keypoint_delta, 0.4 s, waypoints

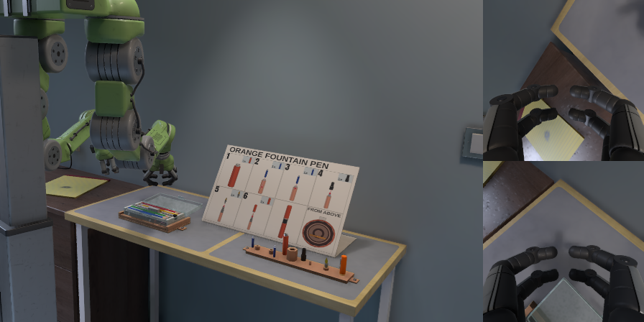R -286 519 1774, -12 84 53, 98 0 21, 14, tips 18 -15 130, 18 15 130, -18 15 130, -18 -15 131. L -485 497 1868, 14 82 55, 17 53 -83, 14, tips 18 15 131, 18 -15 130, -18 -16 130, -18 15 130. Base. Camera 598, 1 23 97, 100 -4 0

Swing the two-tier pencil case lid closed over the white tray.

R498539504514500502487500497t500507501i500492500m500492500r500508500 L501499500498499503500504496i500501500m500500500r500500500 B500499500
